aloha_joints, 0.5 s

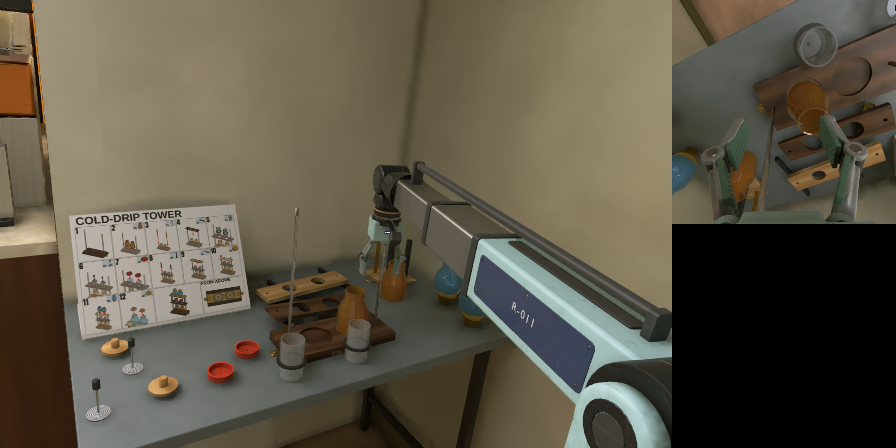R joints 16 92 148 148 0 -92 5, 777 -206 965, 0 0 -100, 35 93 0, 72. Torso joints 673. Camera -78 466 1433, 81 -50 -32, -50 -86 9
[0.277, 1.609, 0.148, 0.148, 0.004, -1.607, 0.086, 0.75, 0.673]

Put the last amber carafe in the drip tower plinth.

[0.413, 1.612, 0.173, 0.173, -0.003, -1.609, -0.020, 0.75, 0.673]
